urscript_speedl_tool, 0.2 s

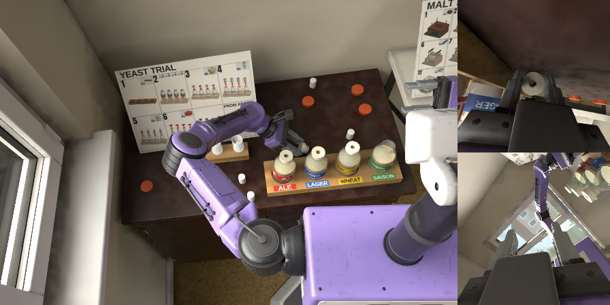R 379 918 621, -100 0 1, 0 82 -57, 57. L 100 1169 626, 70 70 -16, 18 5 98, 37. Base. Camera 1193, -10 88 47, 99 11 0

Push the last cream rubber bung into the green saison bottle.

speedl(in_tool([0.000, 0.000, 0.000, 0.00, 0.00, 0.00]), a=5) # right
rq_move(102) # right
speedl(in_tool([-0.002, 0.000, -0.002, 0.00, 0.00, 0.00]), a=5) # left
rq_move(255) # left
set_base([0.000, 0.000, 0.00])
